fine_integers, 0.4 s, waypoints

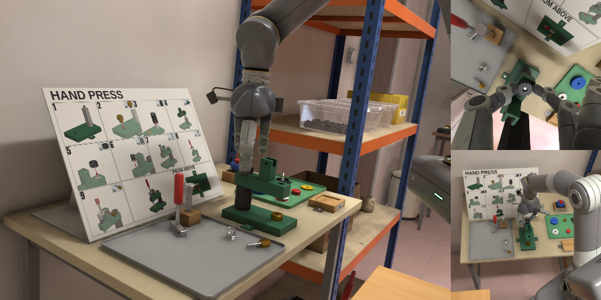R 513 -80 129, 0 0 -100, -5 -100 0, 27, tips 0 -28 176, 30 122 160, 0 23 178, -30 121 160. Camera 508 816 343, 6 -98 -21, -99 -8 9
51312,-7984,12874,31371,-826,23,2719,0,-2769,17561,3034,12159,15984,0,2280,17760,-3034,12126,16007

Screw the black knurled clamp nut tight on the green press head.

51253,-7941,12935,28349,-13466,-14,1067,0,-1473,17146,3034,11043,16835,0,469,17087,-3034,11112,16849
